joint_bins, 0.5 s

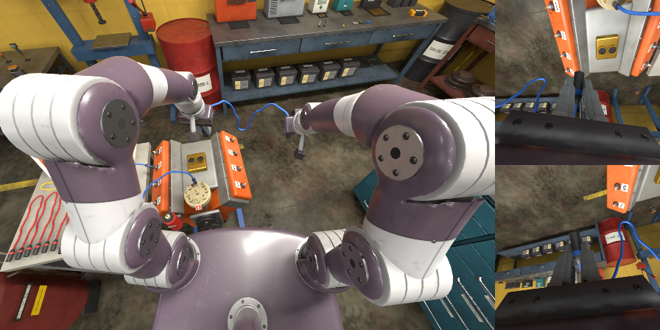R joints -6 -8 25 117 2 9 -2, 469 -142 1262, 60 6 -80, -10 99 0, 15. L joints -5 4 16 104 1 38 0, 467 155 1260, 30 -4 -95, 9 100 -1, 15. Torso joints 880. Base. Head 0 57. Camera 10 8 1743, 54 0 -84, 0 -100 0

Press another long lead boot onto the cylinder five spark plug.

126 128 127 128 117 128 140 0 130 128 128 129 130 128 125 0 128 128 128 128 128 128
